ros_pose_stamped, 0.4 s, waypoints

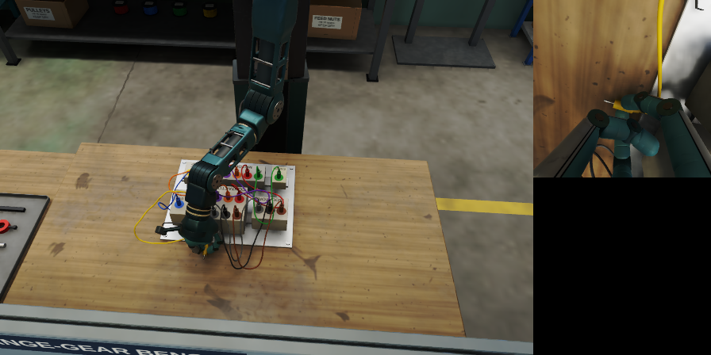R 405 -211 856, 0 0 -100, -91 41 0, 19, tips 0 30 105, 7 4 148, -14 8 153. Base. Camera 988 -69 1866, -63 3 -77, 5 100 0
pose: {position: {x: 0.4052, y: -0.2106, z: 0.8555}, orientation: {x: 0.544, y: -0.839, z: 0.001, w: 0.000}}
gripper: {position: 0.0191}
thumb: {thumb_x: 0.0000, thumb_y: 0.0295, thumb_z: 0.1047}
index: {index_x: 0.0067, index_y: 0.0039, index_z: 0.1484}
middle: {middle_x: -0.0142, middle_y: 0.0082, middle_z: 0.1526}
base: {forward: 0.0000, left: 0.0000, turn_left: 0.000}

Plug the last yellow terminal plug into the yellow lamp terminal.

pose: {position: {x: 0.4043, y: -0.2097, z: 0.8542}, orientation: {x: 0.544, y: -0.839, z: 0.001, w: 0.001}}
gripper: {position: 0.0041}
thumb: {thumb_x: 0.0000, thumb_y: 0.0294, thumb_z: 0.1045}
index: {index_x: -0.0101, index_y: -0.0060, index_z: 0.1356}
middle: {middle_x: 0.0041, middle_y: -0.0030, middle_z: 0.1413}
base: {forward: 0.0002, left: 0.0000, turn_left: 0.000}
